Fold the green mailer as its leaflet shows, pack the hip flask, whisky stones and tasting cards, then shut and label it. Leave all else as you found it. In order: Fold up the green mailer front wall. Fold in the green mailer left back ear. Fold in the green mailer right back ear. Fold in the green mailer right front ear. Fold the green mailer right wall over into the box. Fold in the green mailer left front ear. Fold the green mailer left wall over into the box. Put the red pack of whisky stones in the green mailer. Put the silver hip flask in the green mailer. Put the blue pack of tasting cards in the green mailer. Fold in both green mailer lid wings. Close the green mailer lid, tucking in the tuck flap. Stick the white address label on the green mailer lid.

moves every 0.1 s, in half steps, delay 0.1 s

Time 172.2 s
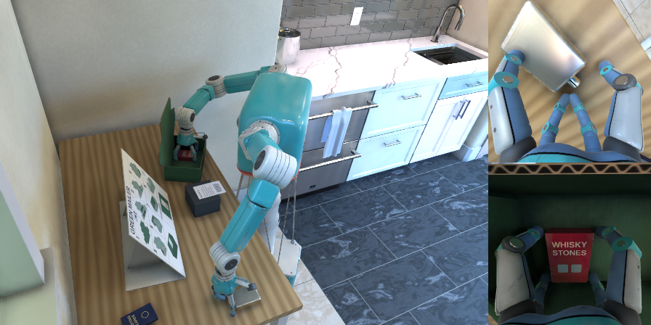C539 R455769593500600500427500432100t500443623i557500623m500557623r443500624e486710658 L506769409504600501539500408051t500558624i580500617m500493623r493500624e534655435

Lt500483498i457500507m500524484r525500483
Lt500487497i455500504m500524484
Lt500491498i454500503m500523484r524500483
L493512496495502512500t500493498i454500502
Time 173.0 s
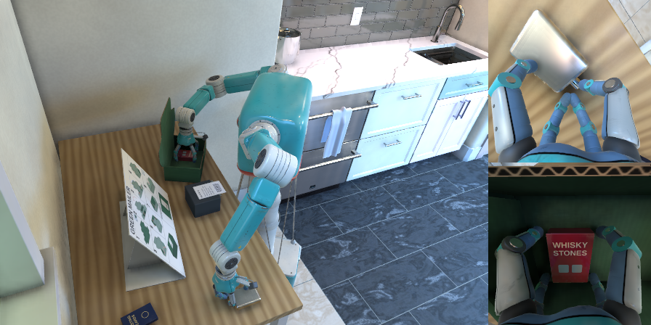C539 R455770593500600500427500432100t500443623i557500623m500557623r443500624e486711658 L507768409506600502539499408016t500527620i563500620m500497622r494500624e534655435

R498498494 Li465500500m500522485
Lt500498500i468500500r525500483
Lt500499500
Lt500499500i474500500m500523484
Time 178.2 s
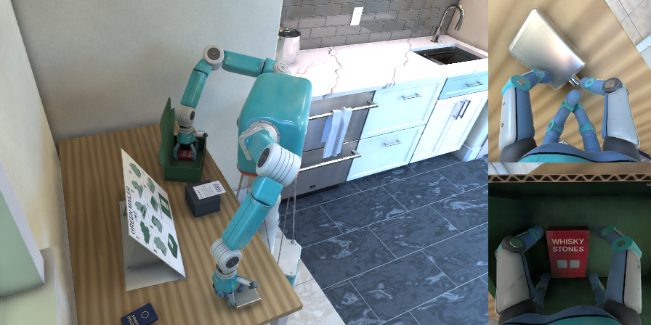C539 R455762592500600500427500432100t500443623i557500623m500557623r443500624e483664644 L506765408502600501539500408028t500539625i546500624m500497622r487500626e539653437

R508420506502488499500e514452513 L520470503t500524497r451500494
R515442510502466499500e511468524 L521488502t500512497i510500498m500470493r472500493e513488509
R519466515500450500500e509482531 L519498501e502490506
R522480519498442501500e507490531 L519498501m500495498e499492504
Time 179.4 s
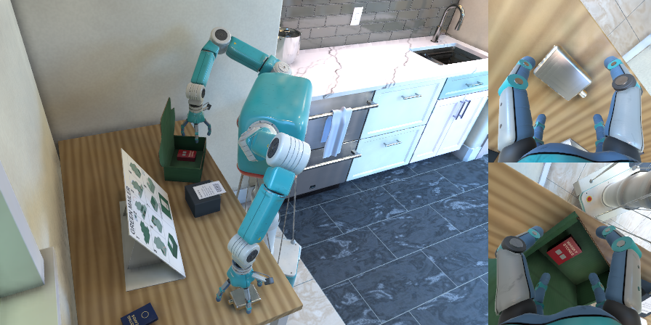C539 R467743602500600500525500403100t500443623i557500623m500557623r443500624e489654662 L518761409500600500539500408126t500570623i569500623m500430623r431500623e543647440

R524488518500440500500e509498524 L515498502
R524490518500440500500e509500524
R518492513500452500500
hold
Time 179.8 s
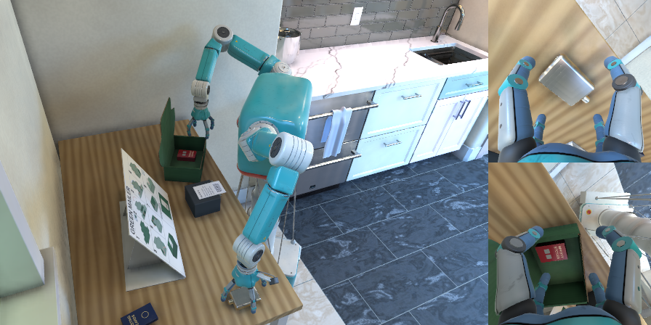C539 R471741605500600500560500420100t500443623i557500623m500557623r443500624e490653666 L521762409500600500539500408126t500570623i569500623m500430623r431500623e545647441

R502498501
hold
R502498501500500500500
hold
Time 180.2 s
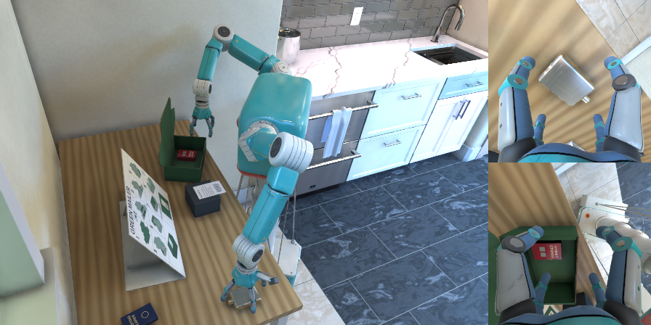C539 R472741606500600500568500426100t500443623i557500623m500557623r443500624e491654667 L521761409500600500539500408126t500570623i569500623m500430623r431500623e545647441

hold
hold
hold
R501498502
hold
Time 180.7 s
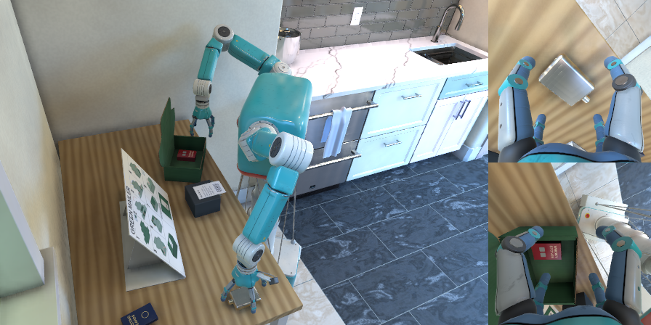C539 R472741606500600500568500427100t500443623i557500623m500557623r443500624e491653667 L521761409500600500539500408126t500570623i569500623m500430623r431500623e544647441

hold
hold
L500516500
L500532500
L499540498
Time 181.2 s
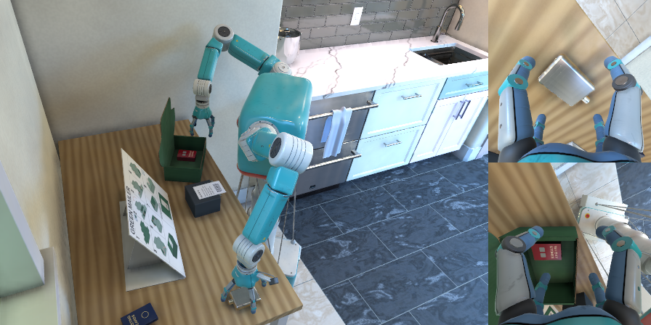C539 R472741606500600500568500427100t500443623i557500623m500557623r443500624e491653667 L521763409500600500539500408126t500570623i569500623m500430623r431500623e544648440

L499536498501500502500
L500520500
hold
hold
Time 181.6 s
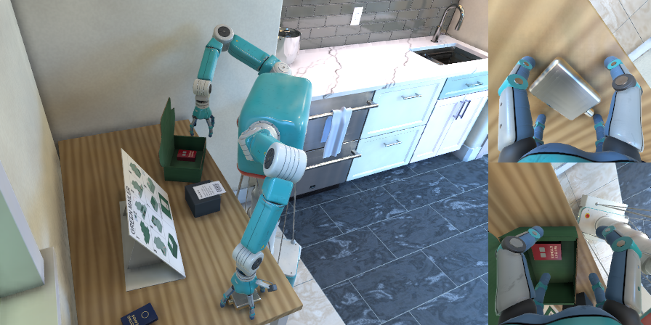C539 R472741606500600500568500427100t500443623i557500623m500557623r443500624e491654667 L520770409499600500538500408126t500570623i569500623m500430623r431500623e541653437

L502498501
Lt500495500i496500500m500504500r504500500
Lt500494500i495500500m500505500
Lr504500500
Lt500497500i496500500m500504500r504500500
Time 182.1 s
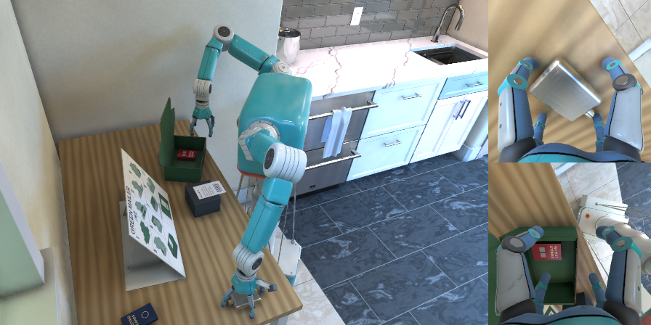C539 R472741606500600500568500427100t500443623i557500623m500557623r443500624e491653667 L521770409500600500538500408118t500566623i566500623m500434624r434500624e541653437

Li496500500m500504500r504500500
Lt500498501i496500500m500504500r504500500
Lt500497500i496500500m500504500r504500500
Lt500497500i496500500m500504500r504500500
Lt500497500i496500500m500504500r504500500
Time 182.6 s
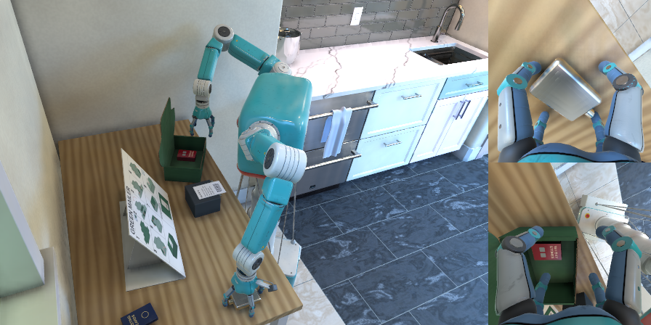C539 R472741606500600500568500427100t500443623i557500623m500557623r443500624e491653667 L521770409500600500539500408105t500560623i559500623m500441623r441500624e541653437

Lt500497500i496500500m500504500r504500500
Lt500497500i496500500m500504500r504500500
Lt500497500i495500500m500504500r504500500
Lt500497500i501500500m500504500r499500500
Lt500497500i501500500m500504500
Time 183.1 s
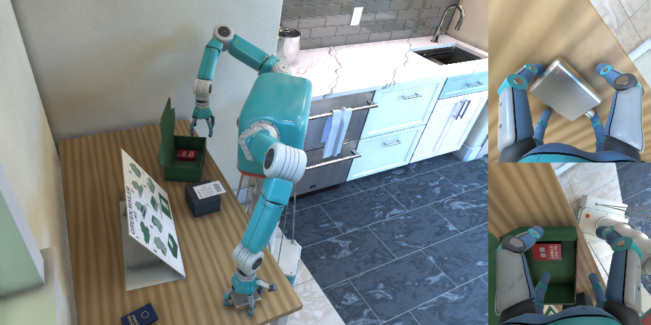C539 R472741606500600500568500427100t500443623i557500623m500557623r443500624e491653667 L521770409500600500539500408097t500556623i556500623m500446623r444500623e541653437

Lt500497500m500504500
Lt500497500m500504500
Lt500497500m500505500
Lt500497500m500505500
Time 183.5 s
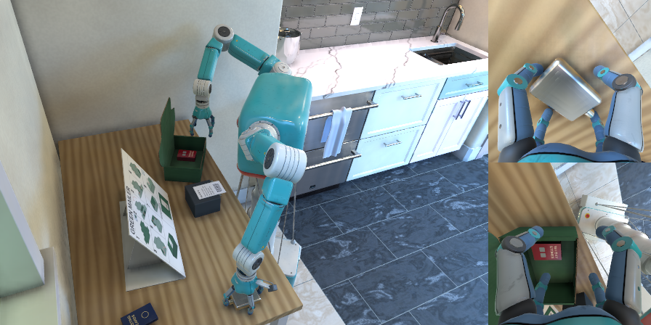C539 R472741606500600500568500427100t500443623i557500623m500557623r443500624e491653667 L521770409500600500539500408089t500553623i557500623m500450623r443500623e541653437

Lm500505500
Lt500498500m500505500
Lm500505500
Lt500503500m500505500
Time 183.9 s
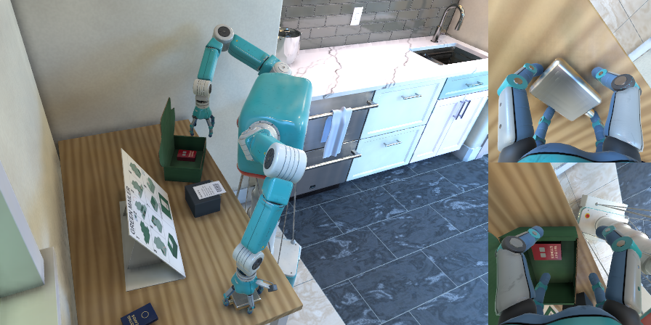C539 R472741606500600500568500427100t500443623i557500623m500557623r443500624e491653667 L521770409500600500539500408080t500550623i557500623m500457623r443500623e541653437

Lm500505500
Lm500505500
Lm500505500
Lm500505500
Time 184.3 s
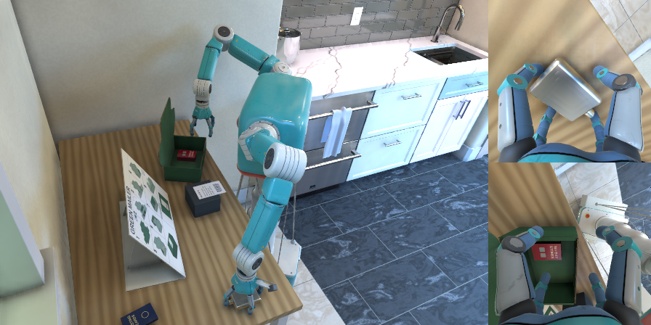C539 R472741606500600500568500427100t500443623i557500623m500557623r443500624e491653667 L521770409500600500539500408078t500553623i557500623m500462623r443500623e541653437

Lm500505500
Lm500506500
Lm500506500
Lm500506500
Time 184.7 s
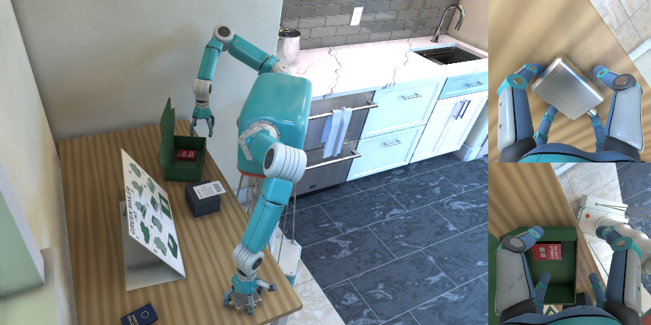C539 R472741606500600500568500427100t500443623i557500623m500557623r443500624e491653667 L521770409500600500539500408073t500553623i557500623m500466624r443500623e541653437

Lm500506500
Lm500506500
Lm500506500
Lm500506500
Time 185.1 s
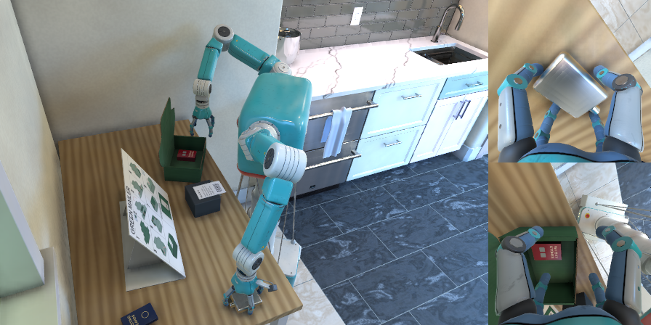C539 R472741606500600500568500427100t500443623i557500623m500557623r443500624e491653667 L521770409500600500539500408067t500553623i557500623m500472624r443500623e541653437

Lm500507500
Lm500507499
Lt500496500i498500500m500503499r501500500
Lt500489500i488500501m500510496r511500501
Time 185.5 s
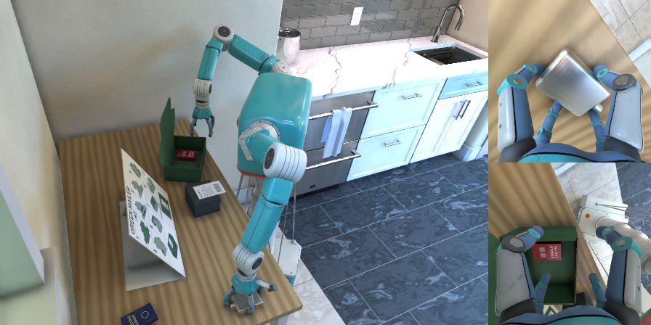C539 R472741606500600500568500427100t500443623i557500623m500557623r443500624e491653667 L521770409500600500539500408063t500554623i557500623m500477624r443500623e541653437

Lt500482499i478500500m500518491r521500500
Lt500479498i473500498m500524487r526500498
Lm500524487r518500499
Lt500479497r508500499
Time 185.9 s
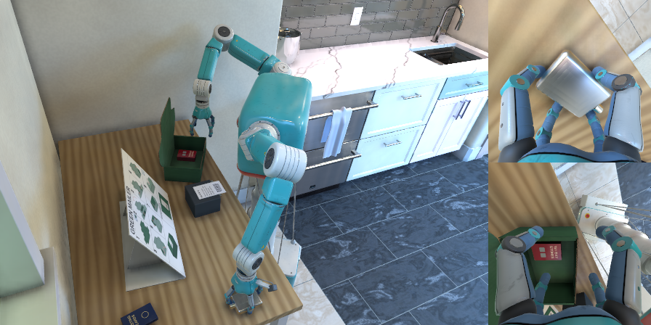C539 R472741606500600500568500427100t500443623i557500623m500557623r443500624e491653667 L521770409499600500538500408059t500551623i553500624m500478623r456500624e541653437

Lt500480498
Lm501524488
Lm502523488
L500492500m502523488
L491456505m503523488
L481418512m503523488
L459412524500504500500m503523488
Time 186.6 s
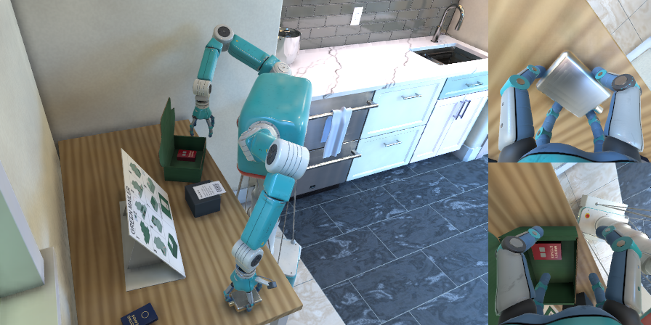C539 R472741606500600500568500427100t500443623i557500623m500557623r443500624e491653667 L519762410500600500539500408059t500551623i552500624m500478623r456500624e544647441

L437424535500506500500m504523488
L424438539502506499500m504523488
L420442540502506499500m505523488e479474514
L418444540500506500500m505523488
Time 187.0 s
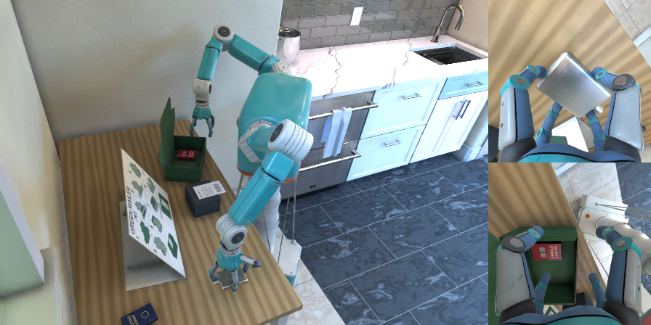C539 R472741606500600500568500427100t500443623i557500623m500557623r443500624e491653667 L506749417500600500535500406059t500551623i552500624m500478623r456500624e544641445

L418446540500506500500m505523488
L417446543500506500500t501480498m506523488r507500500
L420448548500506500500t501480498i475500497m506523488
L425450557501506502500t501480498m506523488
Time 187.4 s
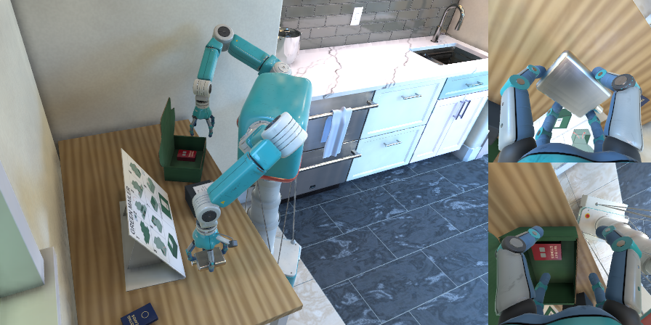C539 R472741606500600500568500427100t500443623i557500623m500557623r443500624e491653667 L486736428500600500530500405059t500551623i552500624m500478623r456500624e538637447

L429454564501506502500t501480498m506523488
L436462573500506500500t501480498i475500497m506523488r507500499
L442468579500506500500t501480498i474500497m507523488r506500499
L448474588500508500500t501480498m507523489
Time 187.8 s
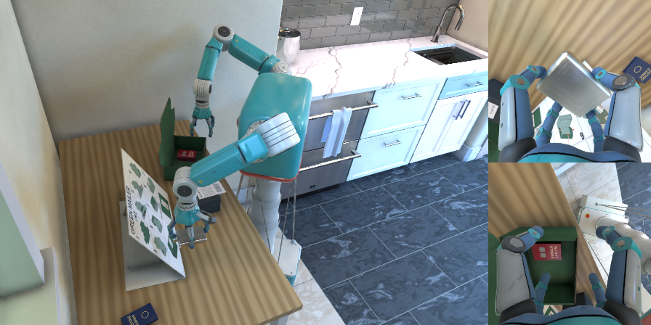C539 R472741606500600500568500427100t500443623i557500623m500557623r443500624e491653667 L472728444500600500526500404059t500551623i552500624m500478623r456500624e533637446

L456480594501508502500t501480498m507522489
L460484597501506502500t501480498m507522489r505500500
L460484597500506500500t501480498i473500497m507523488e447524484
L461484597500506500500t501480498m507523488
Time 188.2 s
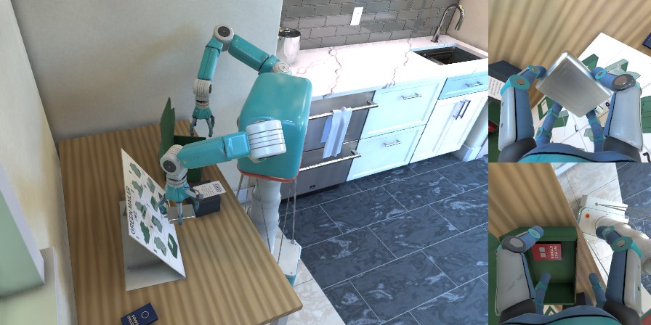C539 R472741606500600500568500427100t500443623i557500623m500557623r443500624e491653667 L463725462500600500522500402059t500551623i552500624m500478623r455500624e527639444

L466486597502508499500t501480498m508523489
L472490598500508500500t501480498m508522489r504499500
L480496595500506500500t501480498m508522489
L489504597501506502500t501480498m508523488
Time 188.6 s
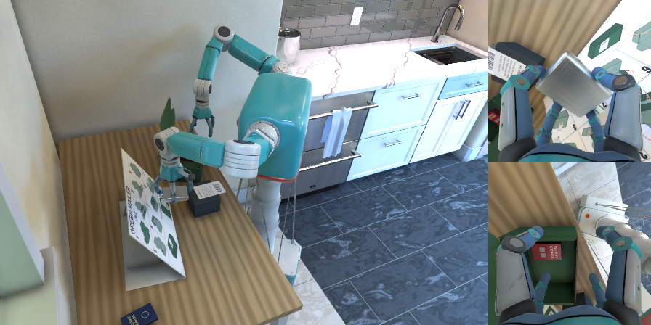C539 R472741606500600500568500427100t500443623i557500623m500557623r443500624e491654667 L457723483501600500517499401059t500551623i552500624m500478623r455500624e512652438

L497508603501506502500t501480498m508523489e382646503
L507514604501508502500t501480498m508523489e385618533
R502498501 L516520606500508500500t501480498m508523489r504499500
L521524602500506500500t501480498m508523488r504499500
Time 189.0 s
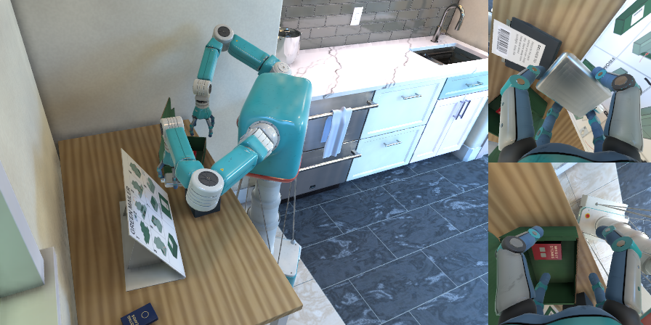C539 R472741606500600500568500427100t500443623i557500623m500557623r443500624e491653667 L457727508500600500511500401059t500551623i552500624m500478623r455500624e483686441

L523524602501506502500t501480498m508523488r504499500e408554579
L523524602501506502500t501480498m508523488r504499500e418528582
L521524600502506499500t501480498m508523488r504499500e426510584
L514524600502508499500t501480498m508523489r504499500e433512592
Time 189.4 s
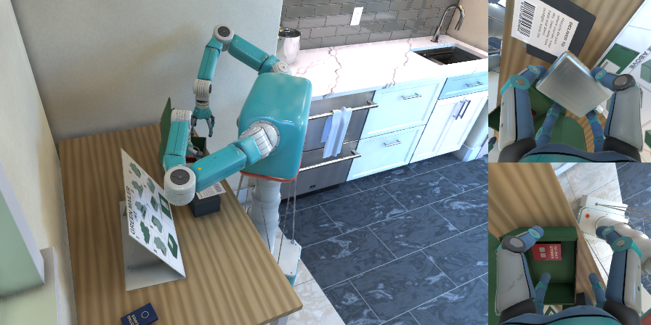C539 R472741606500600500568500427100t500443623i557500623m500557623r443500624e491653667 L461733530500600500507500400059t500551623i552500624m500478623r455500624e464693459

L509526602500508500500t501480498m508523489r504499500e438516601
L498526601500506500500t501480498i473499496m508523488r504499500e447506599
L485526600502506499500t501480498i473499496m508523488r504499500e459508595
L477528598502506499500t501480498i474499497m508523488r504499500
